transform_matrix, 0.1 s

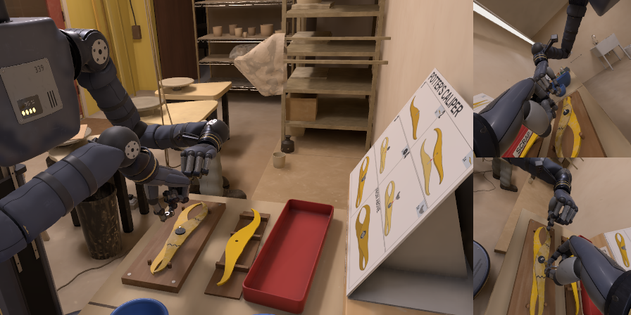R 402 11 895, 0 1 -100, 26 97 1, 2, tips 15 35 124, 16 59 125, 7 44 67, -9 40 59, -21 40 54. L 387 125 892, 7 -69 -72, -7 72 -69, 0, tips 21 -44 80, 17 -47 124, 6 -44 74, -10 -40 66, -22 -39 59. Camera 811 -613 1340, -33 85 -40, 94 35 -4
right matrix: -0.966 0.258 0.001 0.402 0.258 0.966 0.006 0.011 0.001 0.006 -1.000 0.895; gripper: 0.002; thumb: 0.015 0.035 0.124; index: 0.016 0.059 0.125; middle: 0.007 0.044 0.067; ring: -0.009 0.040 0.059; little: -0.021 0.040 0.054
left matrix: -0.995 -0.072 0.070 0.387 -0.100 0.719 -0.688 0.125 -0.001 -0.691 -0.723 0.892; gripper: 0.000; thumb: 0.021 -0.044 0.080; index: 0.017 -0.047 0.124; middle: 0.006 -0.044 0.074; ring: -0.010 -0.040 0.066; little: -0.022 -0.039 0.059

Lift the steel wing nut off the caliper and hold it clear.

right matrix: -0.966 0.257 -0.002 0.401 0.257 0.966 0.004 0.006 0.003 0.003 -1.000 0.898; gripper: 0.000; thumb: 0.016 0.045 0.121; index: 0.018 0.048 0.122; middle: 0.007 0.044 0.065; ring: -0.010 0.041 0.058; little: -0.021 0.040 0.052
left matrix: -0.995 -0.072 0.067 0.386 -0.098 0.717 -0.690 0.130 0.001 -0.694 -0.720 0.901; thumb: 0.021 -0.045 0.080; index: 0.017 -0.048 0.125; middle: 0.006 -0.043 0.074; ring: -0.010 -0.040 0.067; little: -0.022 -0.038 0.060
